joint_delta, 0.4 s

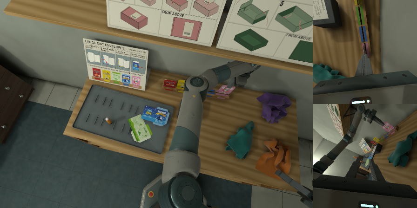R joints 32 31 -39 94 -57 69 -5, 524 -17 261, -23 97 -10, 34 -2 -94, 39. L joints 69 42 -68 57 -108 89 -34, 724 470 157, -2 2 -100, 72 69 0, 0. Torso joints 820. Base. Camera 57 342 1131, 21 28 -93, 81 -58 1

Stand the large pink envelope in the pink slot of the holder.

R500500500501500499501500 L518464480439480519487500 B500500500
